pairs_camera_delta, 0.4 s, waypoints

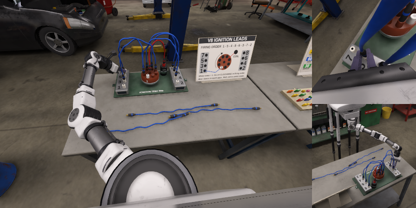R -235 -242 822, 49 2 87, 73 54 -42, 15. Base. Head -6 52. Camera 612, 0 -62 -79

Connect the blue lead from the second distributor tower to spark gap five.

position x=+0 y=+11 z=+15 rotation rx=-0.1 ry=+0.4 rz=-0.3 grip=-15 | base forward=+0 left=+0 turn_left=+0.0
